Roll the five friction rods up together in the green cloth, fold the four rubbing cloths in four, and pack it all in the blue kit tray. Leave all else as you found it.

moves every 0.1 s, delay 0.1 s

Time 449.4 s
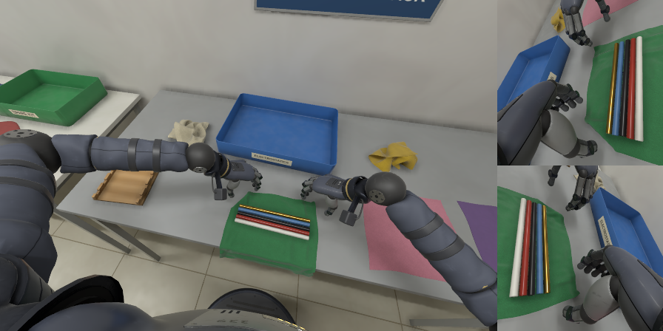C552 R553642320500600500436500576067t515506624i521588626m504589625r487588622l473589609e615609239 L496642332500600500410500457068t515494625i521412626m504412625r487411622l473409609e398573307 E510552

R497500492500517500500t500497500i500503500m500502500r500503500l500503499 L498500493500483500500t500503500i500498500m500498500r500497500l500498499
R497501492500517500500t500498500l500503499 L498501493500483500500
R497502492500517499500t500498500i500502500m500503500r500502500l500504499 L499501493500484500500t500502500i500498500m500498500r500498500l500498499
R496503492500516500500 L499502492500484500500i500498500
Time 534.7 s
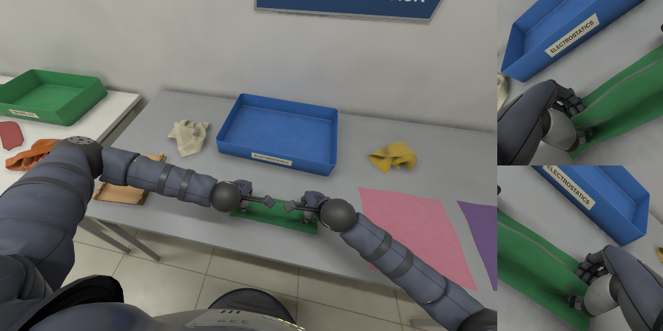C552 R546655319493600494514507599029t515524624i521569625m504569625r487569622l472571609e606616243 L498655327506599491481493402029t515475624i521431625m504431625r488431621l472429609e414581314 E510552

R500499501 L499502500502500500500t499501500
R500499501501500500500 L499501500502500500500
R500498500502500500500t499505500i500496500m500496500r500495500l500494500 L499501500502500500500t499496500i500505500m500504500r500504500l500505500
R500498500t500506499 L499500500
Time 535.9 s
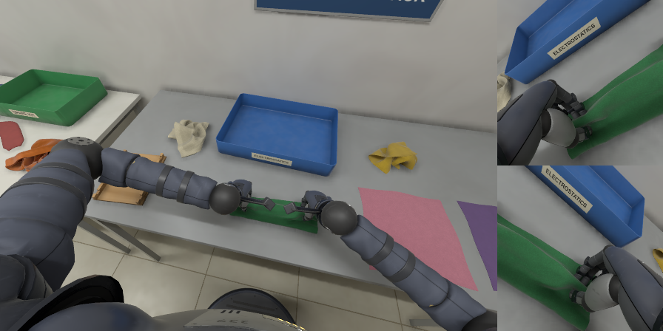C552 R546654319493600497514504599012t515532625i521560626m504559626r487555622l472554610e607616242 L498654327506600495481496402015t515473625i521444627m504441626r488442621l472445609e413581314 E510552

Rt500503499i500493499m500493499r500495500 Li500509498m500506499r500504500l500506500
Ri500492499m500492499r500494500 Li500503499m500505500r500505500
Ri500491498m500497498r500495500 Lm500505500r500505500
Ri499492498 Lm500503500r500505500
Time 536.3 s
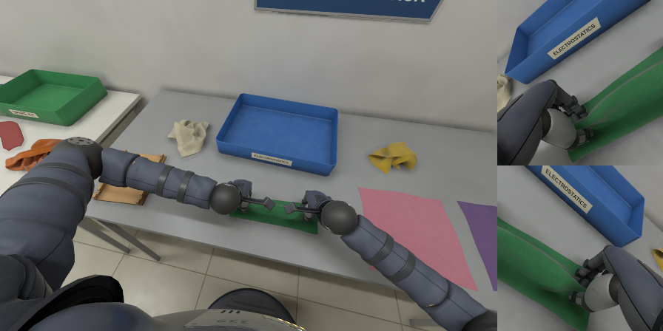C552 R546654319493600497514504599012t515529626i522556627m504556627r487548622l472549610e607616242 L498654328506600495481496402014t515475626i521447626m504445626r488448622l472451610e413581314 E510552

Rt501510498i499495498m500496498 Lt500488498i499506499m500502499r500505500
Rt501515496i499492497m500494498 Lt500482496i499509498m500503498
Rt502521494i499490496m501493498 Lt501478494i499511496m500504497
Rt502522494i499488496 Lt501477494i499512496m500505498
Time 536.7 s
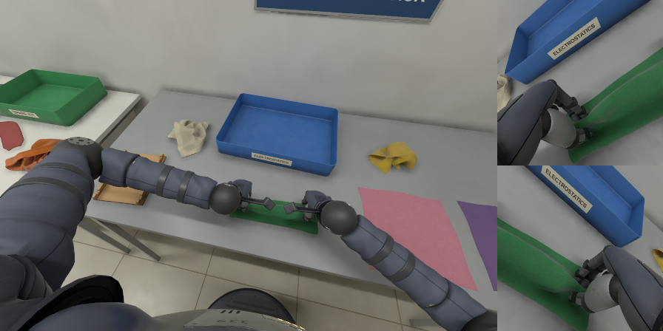C552 R546654319493600497514504599011t515530625i522556627m503556626r487547622l472549610e607616242 L498654327506600495481496402012t515474626i521448626m504446625r487450623l472451609e413581314 E510552

hold
hold
Rm500492497 Li498512496m500504499
hold
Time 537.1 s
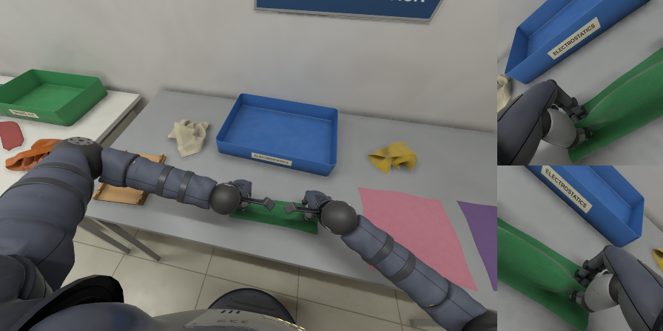C552 R546654319493600497514504599010t515531626i522556627m504556627r487547622l472549610e607616242 L498654327506600495481496402011t515474626i521447626m504447625r487451623l472451609e413581314 E510552

Rm500491496
Rt502522493i498487495 Lt501475493i500513495m501505498
Rt502524492i498486495 Lt502474492i500514495
Rm501491496
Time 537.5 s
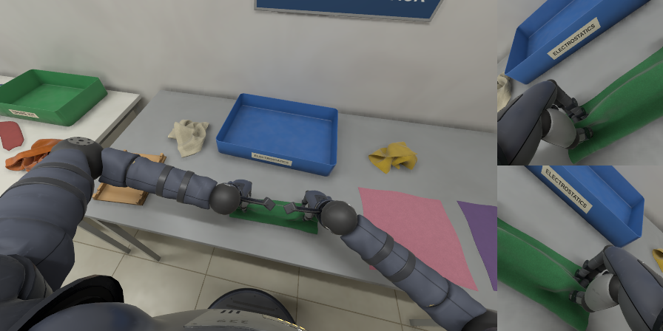C552 R546654319493600497514504599010t514531625i521556627m503556627r487547622l472549610e607616242 L498654328506600495481496402011t516474626i522448626m504448625r487451622l472451609e413581314 E510552

Lt501473492m500505498
hold
R500500500 L500501499
R500499500 L500500499t501472492
R500497500 L500498499m500505498
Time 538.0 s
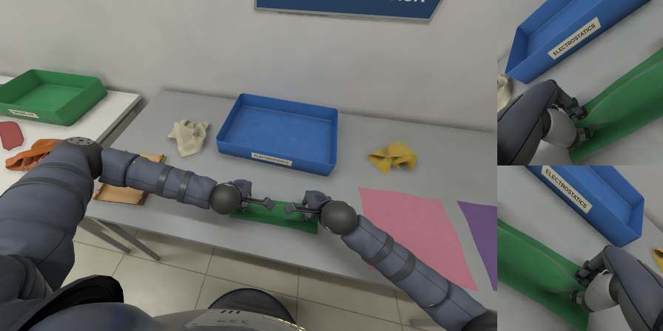C552 R546654318493600497514504599010t514531625i521556627m503556627r487547622l472549610e607616242 L498654327506600495481496402011t516474626i523448626m504448625r487451622l472451609e413581314 E510552

R500496500 L500497499
R499496500m501490496 L500496499m500506498e500495502
R499496499 L500496499i497515494
R500495499 L500496499
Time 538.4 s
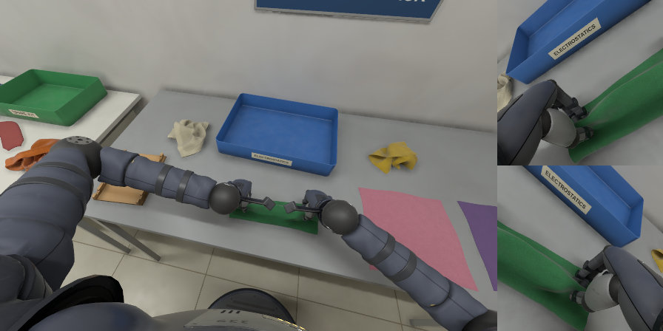C552 R546652318493600497514504599010t514531625i521556627m503557627r487547622l472549610e607616242 L498653327506600495481496402011t516474626i523448626m503448626r487452622l472451609e413580314 E510552

R500495500 L500496500501500500500m501506497
R500496500 L500495500t501472492
R499497499 L500496499
R500496499 L500496499
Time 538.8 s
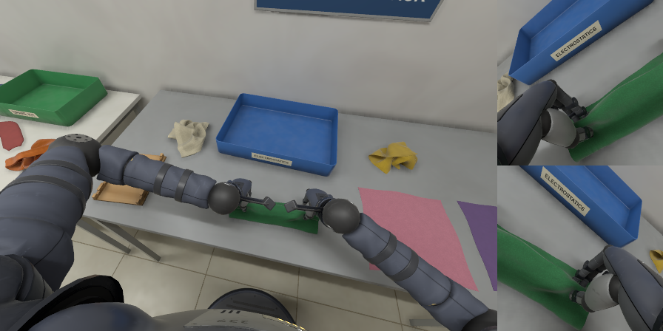C552 R546651318493600497514504599010t514531625i521556627m503556628r487547622l472549610e607615243 L498651327506600495481497402011t516474626i523448626m504448626r488452622l472451609e413579314 E510552

R500496499 L500496499
L500497500
R500499500501501500500
hold
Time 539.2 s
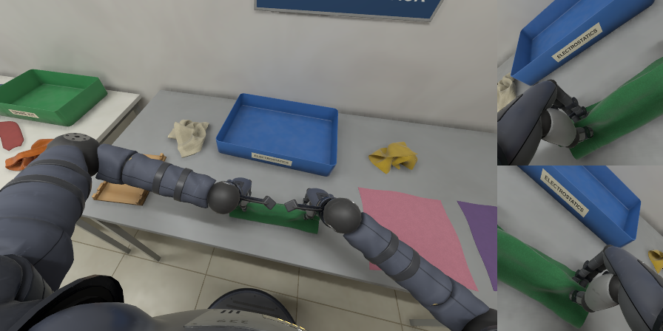C552 R546649318493600497514504599010t514531625i521556627m503557628r487547622l472549610e607615243 L498650326506600495481497402011t516474626i523448626m504448626r488452622l472451609e413579314 E510552

R500500500500500500500
hold
hold
R499499498498500500500 L500498498498501500500
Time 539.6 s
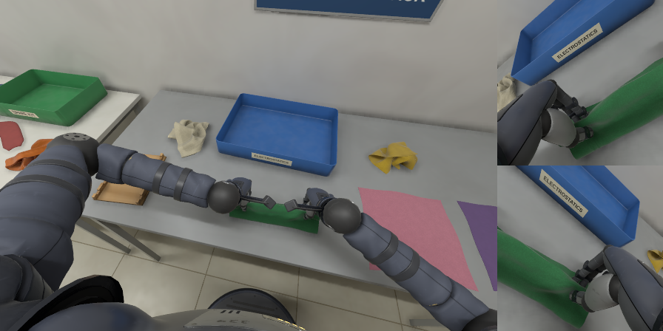C552 R546649318493600498515503599010t514531625i521556627m503557628r487547622l472549610e607615243 L498650327506600495481497402011t516474626i523448626m504448626r488452622l472451609e413579314 E510552

R499498496495500501500 L499497496495501501500
R498497495493500502500 L498496494493500501500t501472491
R498497494491500502500 L498496493491500501500
R499497493490499501500 L499496493490500502500
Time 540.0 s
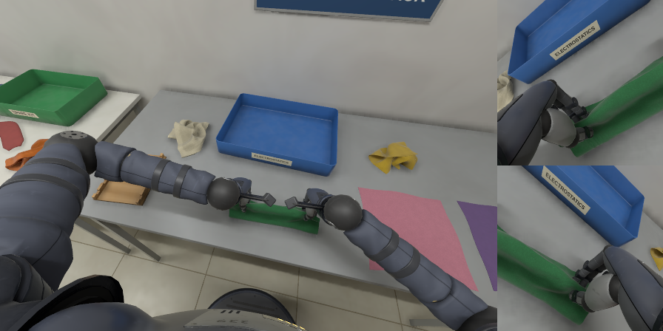C552 R546649316491599490514512598010t514531625i521556627m503557628r487547622l472549610e606615245 L497649324505599487480489403011t516474626i523448626m504448626r488452622l472451609e412577315 E510552

R498497493490499501500 L499496493490500502500
R498498493490500502500 L498497493490500502500
R498499493490500502500 L498498492490500502500e501493503
R499499492490500501500 L498499492490500502500t502482494e502493503
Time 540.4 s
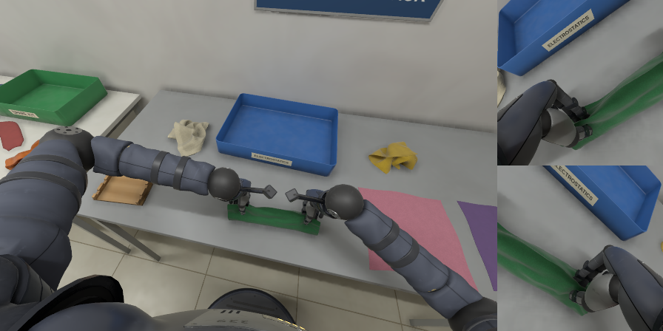C552 R545647312489596475513527595000t515540623i520552626m504550625r487547622l472549610e605615249 L497647321502596473481474405000t514463624i522451625m504452624r488453622l472451609e412574316 E510552

R498500492490500501500i500490496 L498499492490500502500
R498500492490500502500 L498500493490500502500
R498500492490500502500 L498500493490500502500
R499500494492500501500 L499500494492501502500
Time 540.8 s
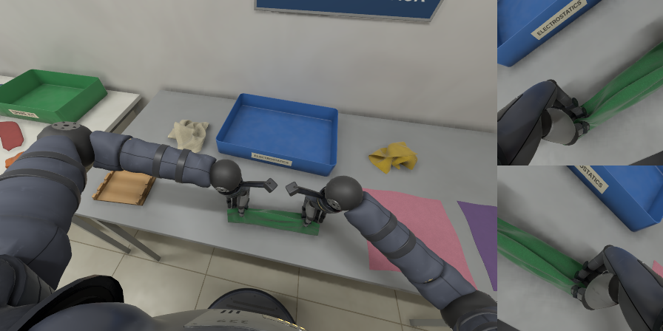C552 R544647308487591461513541590000t516540623i522552626m504550625r487547622l472549610e603615251 L496647317499591459482459411000t514463624i522451625m504452624r488453622l472451609e413573316 E510552

R499500496495500500500 L499500496495501501500
Lm500503499
R500500499499500500500 L500499499
hold
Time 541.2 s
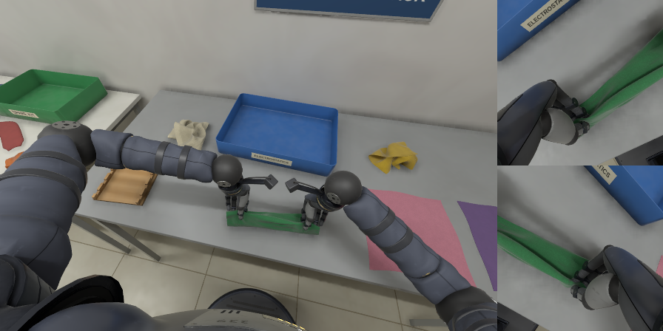C552 R544647307487588455512547588000t516540623i522552626m504550625r487547622l472549610e603615252 L495647315498588453482453413000t514462624i522451625m504452624r488453622l472451609e413573316 E510552

Lt502483494
L500500500
hold
hold
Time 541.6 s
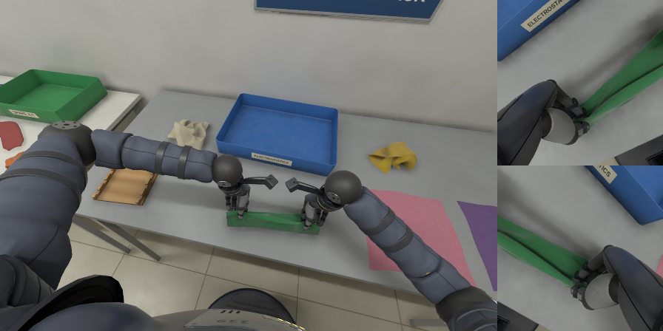C552 R544647307487588454512547587000t516540623i522552626m504550625r487547622l472549610e603615252 L495647315498588453482453413000t514462624i522451625m504452624r488453622l472451609e413573316 E510552

R500500498 L500500501
R499500496 L500500503500499500500
R498501494499500500500 L501500505501499500500
R498501492498500500500 L501500507
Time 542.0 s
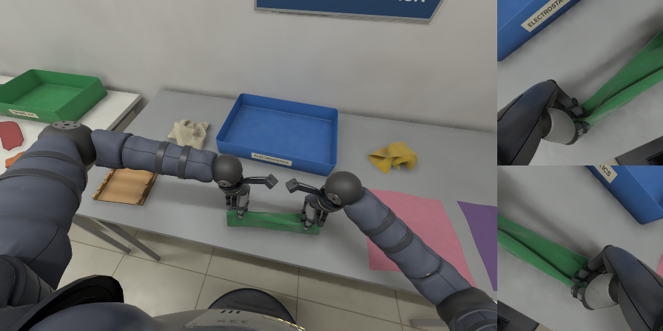C552 R543647306487588454512547587000t516540623i522552626m504550625r487547622l472549610e603616252 L495647316498588453483453413000t514462624i522451625m504452624r488453622l472451609e413573317 E510552

R498501492e503499498 L502500507502500500500
R499502492499500500500 L502499507
R499502492498500501500 L502500507502499500500
R498503492 L502500508
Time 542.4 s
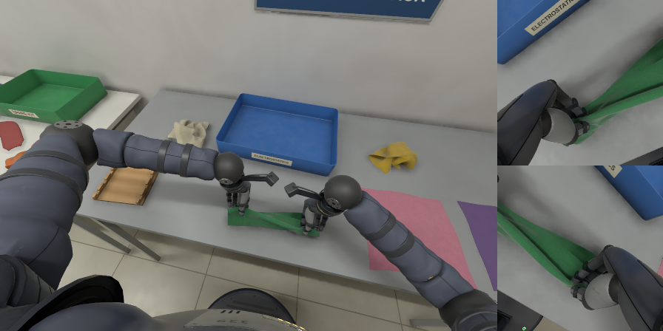C552 R543648302486587452512549586000t516540623i522552626m504550625r487547622l472549610e604615250 L496647319498589455483456412000t514462624i522451625m504452624r488453622l472451609e414573317 E510552

R498503493498500500500 L501501507501500500500
R498504493 L501501507502500500500
R498505493498500500500 L501501507
R499505494 L501501507502500500500
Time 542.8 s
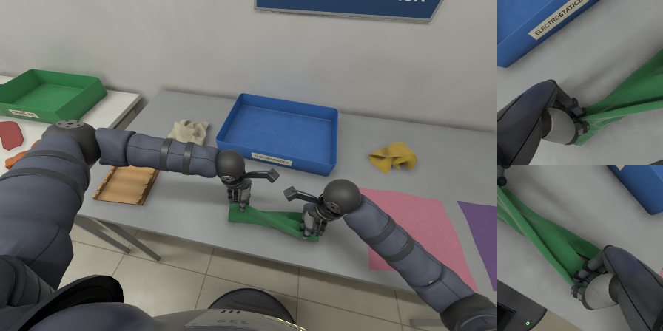C552 R542649299486586450512551585000t516540623i522552626m504550625r487547622l472549610e603616249 L497648322498590457483458411000t514462624i522451625m504452624r488453622l472451609e415573317 E510552

R500504495 L501501506
R500503497499500500500 L500501504
R501502498
hold
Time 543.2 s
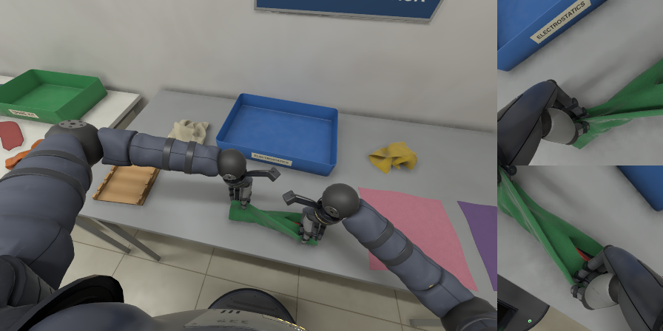C552 R541651297486585449512553584000t516540623i522552626m504550625r487547622l472549610e603617248 L498648324499591458483459410000t514462624i522451625m504452624r488453622l472451609e415573318 E510552

Ri498489496
hold
hold
R502498502 L499500501500500500500
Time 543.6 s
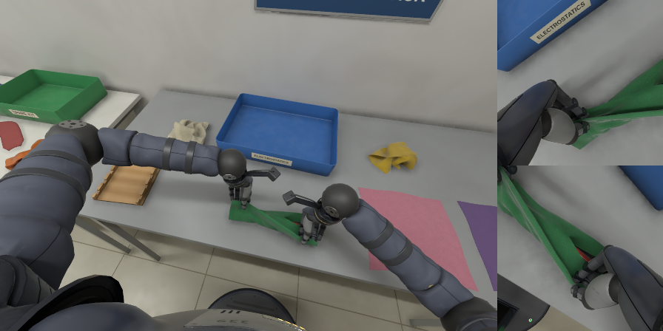C552 R541651297486585449512553584000t516540623i522552626m504550625r487547622l472549610e603617248 L498648324499591459483459410000t515462624i522451625m504452624r488453622l472451609e415573318 E510552

R502496505499500500500 L500499502499500500500
R503495508 L500499502498500500500
R503494511499500500500 L500499503498500500500
R503494512498500500500 L501499503497500500500
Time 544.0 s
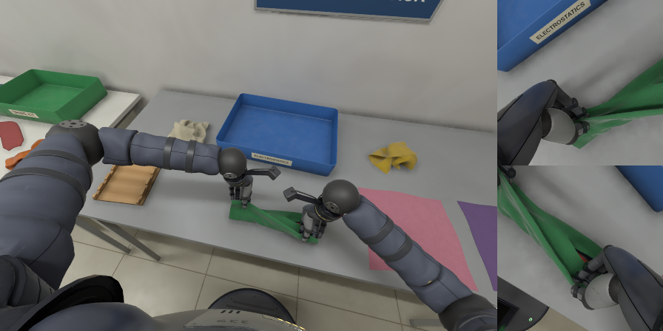C552 R542649300485584448512554584000t515540623i521552626m504550625r487547622l472549610e603616251 L498648325499590457483457411000t514462624i522451625m504452624r488453622l472451609e416573318 E510552

R503495512 L501499502497500501500
R503497512499500500500 L501499502497500501500
R503498513498500500500 L502499503497500500500
R503499513 L502499503497500500500
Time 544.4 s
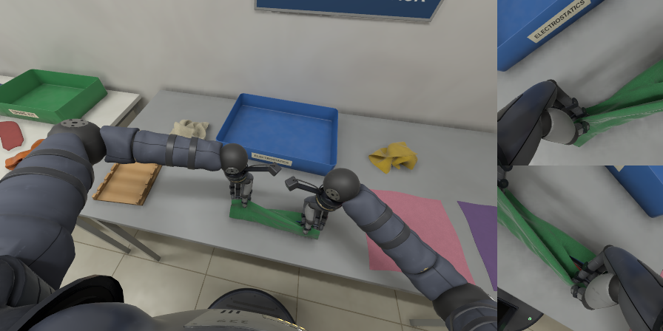C552 R543648305485583446512556582000t515540623i521552626m504550625r487547622l472549610e601615255 L498648326498588453483453413000t514462624i522451625m504452624r488453622l472451609e417573318 E510552

R503500513499500500500 L501500504497500501500
R503500513498500501500 L501500504496501501500e504496503
R503500512 L501500504496500501500
R503501513499500500500 L501500504496500501500
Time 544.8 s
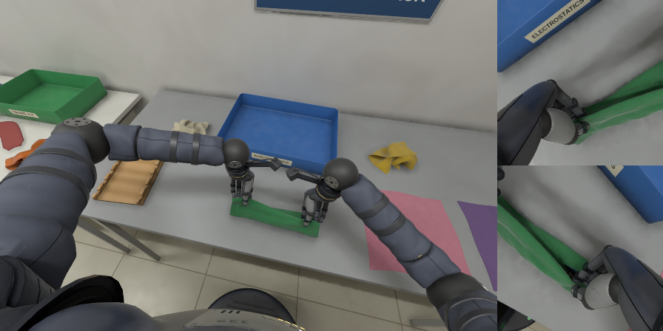C552 R545647311485581443511559580000t515540623i521552626m504550625r487547622l472549610e600614259 L499647327497586448483449416000t514462624i522451625m504452624r488453622l472451609e419572319 E510552

R502501513499500500500 L501500504497500500500
R502501512498500500500 L501500504496500500500
R503501512498500500500 L501500505496500501500
R503502513498500500500 L501502506496500501500
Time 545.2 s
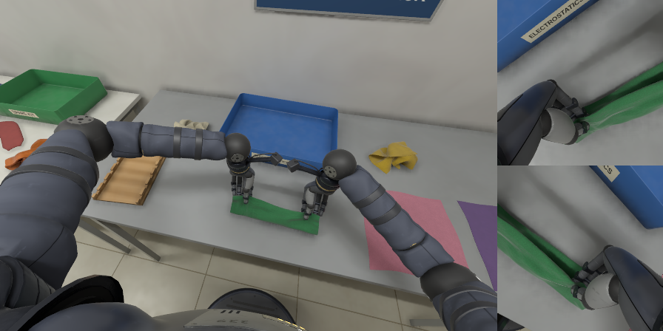C552 R546648316485579441511561579000t515540623i521552626m504550625r487547622l472549610e598613263 L499647329497582443484444419000t514462624i522451625m504452624r488453622l472451609e421572320 E510552

R503504513498500501500 L502503506496500501500
R503505512498500501500 L502504506495500501500
R503505511498500500500 L501504506496500501500
R502504508 L501504505497500501500
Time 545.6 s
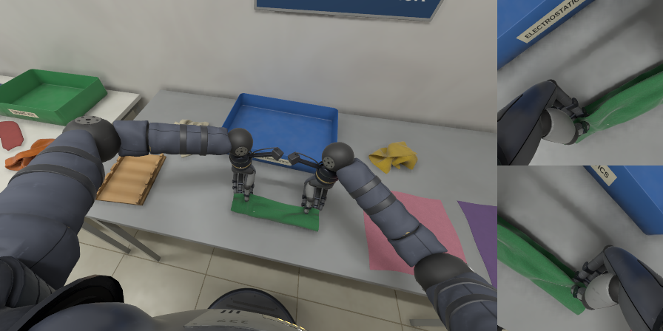C552 R547649321484577438511563577000t515540623i521552626m504550625r487547622l472549610e596612267 L500649332495578438485438423000t514462624i522451625m504452624r488453622l472451609e423573320 E510552

R501503505 L501502504
R500502502 L500501502499500500500
R500500500500500500500
R500500500
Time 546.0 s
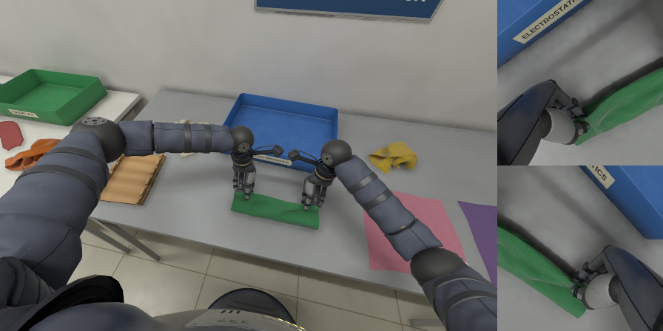C552 R547651323484577438511564576000t515540623i521552626m504550625r487547622l472549610e595611268 L500650333495577436485436425000t514462624i522451625m504452624r488453622l472451609e424574321 E510552

hold
R500500499 L500499500501500500500
R500498497502500500500 L500499498503500500500
R499496493505500499500 L499498495506500499500
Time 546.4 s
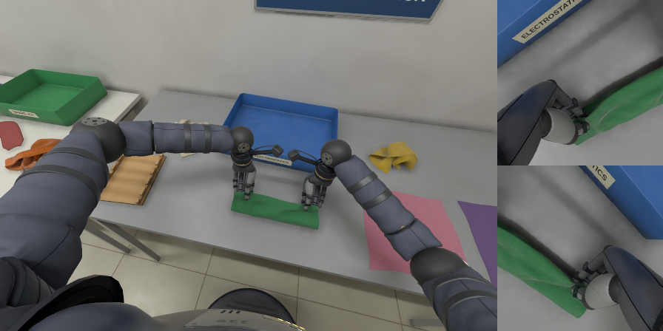C552 R547651323484577438511564576000t515540623i521552626m504550625r487547622l472549610e596611267 L500650333495577437485437424000t514462624i522451625m504452624r488453622l472451609e424574320 E510552

R498494490509500499500 L498496493509500498500
R497494488511500499500 L498495492511500498500
R497495487512501498500 L498496491512500498500
R497496488512501498500 L498498491512500498500
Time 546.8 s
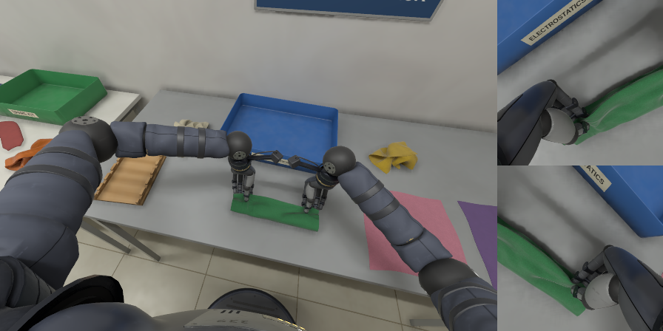C552 R547648320486585449512552584000t515540623i521552626m504550625r487547622l472549610e600613260 L499648330497586448484448416000t514462624i522451625m504452624r488453622l472451609e419572319 E510552

R498497489512500498500 L498499492512500497500e491498497
R498497489512500498500 L499499492512500497500e493497498
R498498489512500498500 L498499493512500498500e494501497
R498498489512500499500 L498499493512500498500
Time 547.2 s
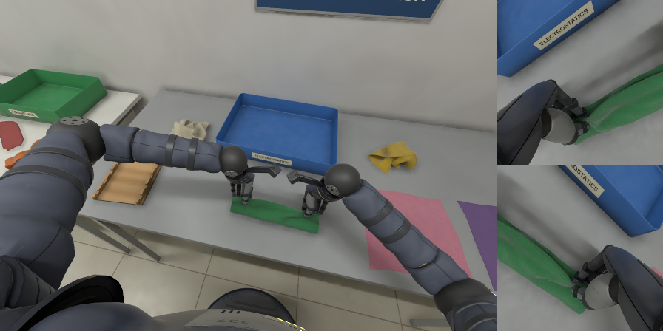C552 R546647315488593466514535593000t515540623i521552626m504550625r487547622l472549610e604614252 L499648328500594465482466408000t514462624i522451625m504452624r488453622l472451609e416572318 E510552

R497499489512500499500 L499500492512500497500
R498499490511500498500 L499500493511500498500
R498499493509500498500 L499500495509500498500
R499500496506500499500 L499499497506500498500
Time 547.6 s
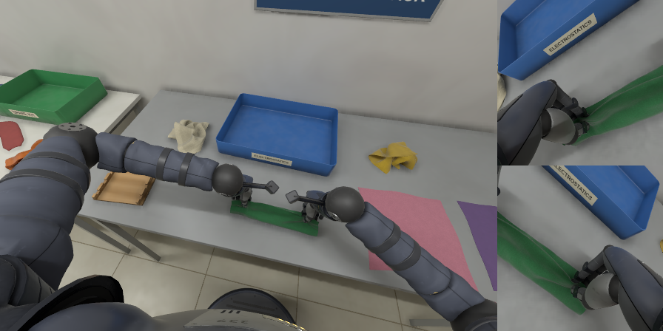C552 R545647312490598483514518597000t515540623i521552626m504550625r487547622l472549610e607615245 L498648325503598482481482403000t514462624i522451625m504452625r488453622l472451609e414575316 E510552

R499500498503500500500
L500500500
hold
hold
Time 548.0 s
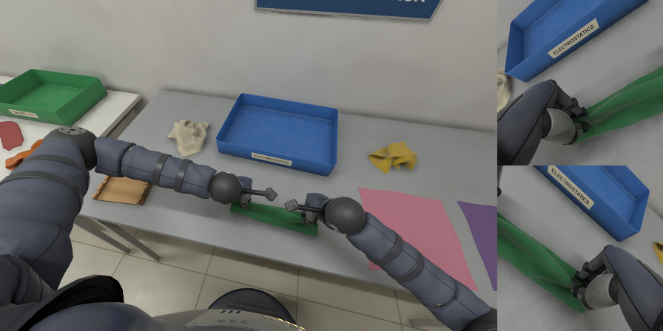C552 R544647311491599487514514598000t515540623i521552626m504550625r487547622l472549610e607615243 L498648325505599485481486403000t514462624i522451625m504452625r488453622l472451609e413576316 E510552

hold
L500500499
R500500500 L500500498500500501500t502486495i498508496m501501499r500498500l500498500
L500499497t501498499i499496500m500492501r499489501l499490500
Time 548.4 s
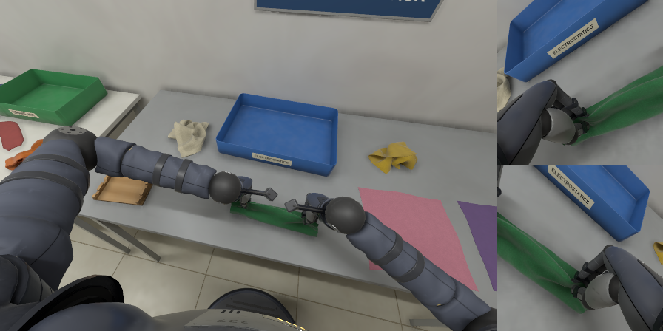C552 R545647311491599487514514598000t515540623i521552626m504550625r487547622l472549610e607615244 L498648325504599485481486403000t514462624i522451625m504452625r488453622l472451609e413576316 E510552

L500498498t501499500i499492501r500492500l500493500
L500498499t501510501i499486500m500486501r500487500l500488500
L500498499t501506501i499493499m500495500r500496500l500495500
L500497499t500508500i500493499m500493500r500493500l500492500
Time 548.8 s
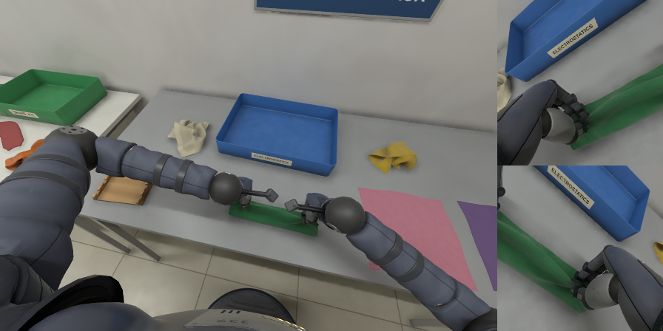C552 R545647311491599487514514598000t515540623i521552626m504550625r487547622l472549610e607615243 L498648324504599485481486403011t515466624i521440626m504440625r487440622l472440610e413576316 E510552

L500497500i500497500l501494500
Lt500503500
hold
Lr500499500
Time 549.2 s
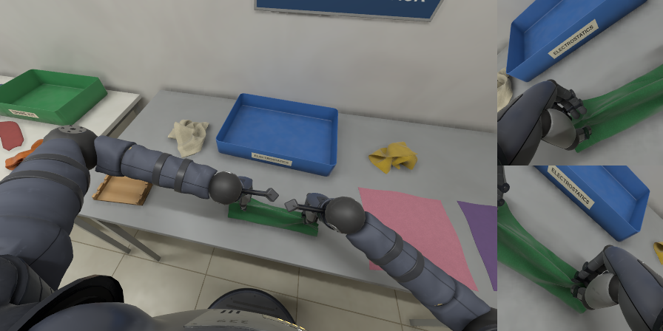C552 R545647311491599487514514598000t515540623i521552626m504550625r487547622l472549610e607615243 L498647324504599485481486403020t515471624i521436625m504436625r487436622l473433609e413575316 E510552

hold
hold
L500501499501500500500
L500502499502500499500
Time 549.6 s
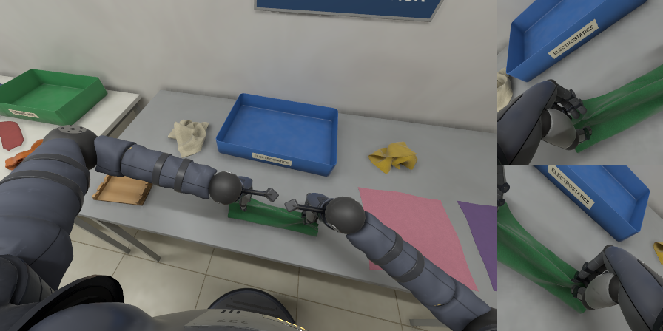C552 R545647311491599487514514598000t515540623i521552626m504550625r487547622l472549610e607615243 L498647324504599485481486403020t515471624i521436625m504436625r487435622l473433609e413575316 E510552

L500502499502500499500
L499503499
L499503498502500500500
L500503499502500499500
